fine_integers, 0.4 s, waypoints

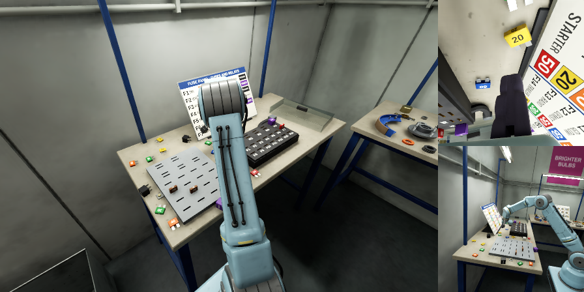R 604 -352 63, 23 -30 -93, 94 33 12, 0. Base. Head -38 38. Camera 8 131 562, 61 -49 -62, -62 -78 0
60418,-35173,6344,16237,22403,-1608,0,0,0,0,-6698,6700

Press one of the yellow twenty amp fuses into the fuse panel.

61916,-33250,4192,13905,23576,-3227,0,0,5,2,-6695,6701
